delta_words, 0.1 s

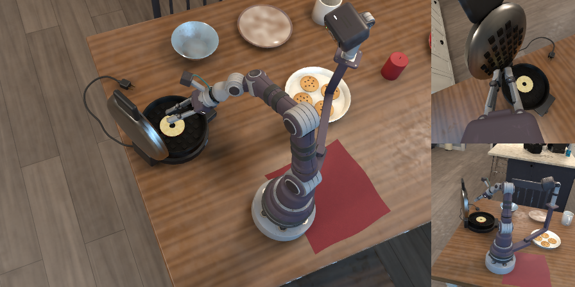R -48 940 539, -75 66 -5, -17 -11 98, 8. Camera 1186, 5 90 44, 100 -6 0

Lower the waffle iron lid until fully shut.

R left 12 up 50 near 46 tipaway 3 ccw 1 tipleft 1 close 8
